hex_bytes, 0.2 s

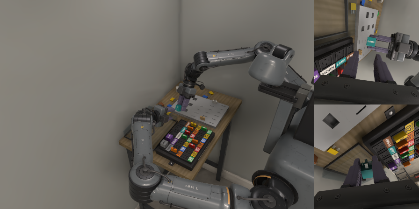R 76 840 974, -32 88 -35, 53 -14 -84, 27. L 15 803 888, 58 47 66, 31 -88 36, 37. Base. Camera 948, -4 64 77, 100 7 0

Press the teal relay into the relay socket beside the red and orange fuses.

68F8C487F7BB725521C228028028058008008009C0800800800
